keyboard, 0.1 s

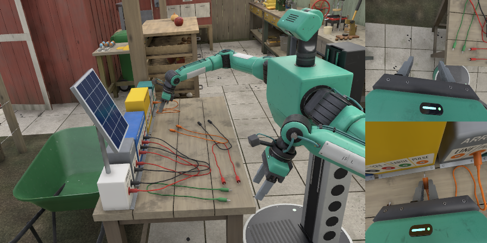R -182 703 1631, -43 90 1, 1 -1 100, 13. L 179 576 716, -42 91 5, 13 0 99, 66. Base. Camera 1610, -3 44 90, 100 8 0

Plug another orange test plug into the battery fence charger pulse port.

R> a5 x13
